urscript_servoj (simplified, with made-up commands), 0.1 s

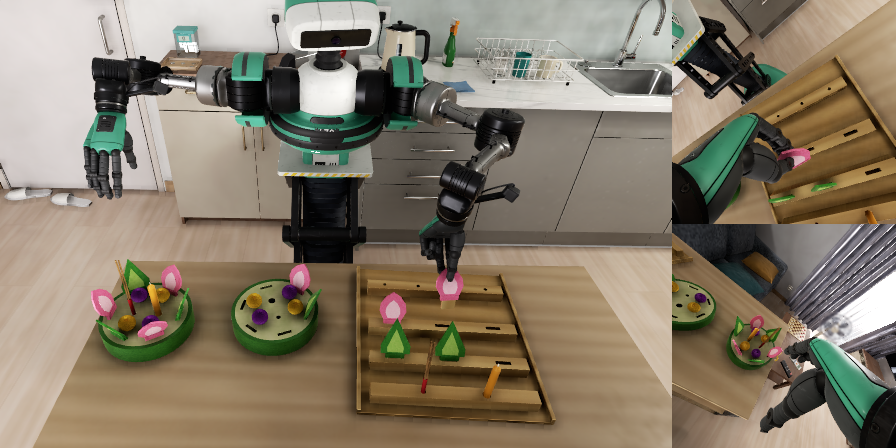R joints 101 107 -71 121 -88 75 -165, 392 -438 1093, 0 0 -100, 100 0 0, 96, tips 15 -12 123, 21 106 124, 4 106 125, -13 107 122, -28 104 102. L joints 97 42 -83 77 94 -103 -139, 567 248 986, 48 4 -88, 87 9 48, 0, tips 15 -37 124, 24 -53 126, 7 -53 125, -9 -40 60, -21 -40 55. Torso joints 245. Base. Camera 1265 -19 1630, -80 4 -60, 2 100 3
right: servoj([1.7692, 1.8686, -1.2367, 2.1114, -1.5420, 1.3050, -2.8751])
right: rq_move(0)
right: set_thumb([0.015, -0.012, 0.123])
right: set_index([0.021, 0.106, 0.124])
right: set_middle([0.004, 0.106, 0.125])
right: set_ring([-0.013, 0.107, 0.122])
right: set_little([-0.028, 0.104, 0.102])
left: servoj([1.6980, 0.7351, -1.4445, 1.3428, 1.6439, -1.8042, -2.4224])
left: rq_move(254)
left: set_thumb([0.015, -0.037, 0.124])
left: set_index([0.024, -0.053, 0.126])
left: set_middle([0.007, -0.053, 0.125])
left: set_ring([-0.009, -0.040, 0.060])
left: set_little([-0.021, -0.040, 0.055])
set_torso([0.245])
set_base([0.000, 0.000, 0.0000])

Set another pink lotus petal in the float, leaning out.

right: servoj([1.7682, 1.8672, -1.2375, 2.1112, -1.5433, 1.3041, -2.8740])
left: servoj([1.7264, 0.6734, -1.4293, 1.2563, 1.6864, -1.8053, -2.0511])
left: rq_move(255)
left: set_thumb([0.016, -0.044, 0.122])
left: set_index([0.023, -0.049, 0.124])
left: set_middle([0.006, -0.050, 0.124])
left: set_ring([-0.010, -0.041, 0.058])
left: set_little([-0.021, -0.041, 0.053])
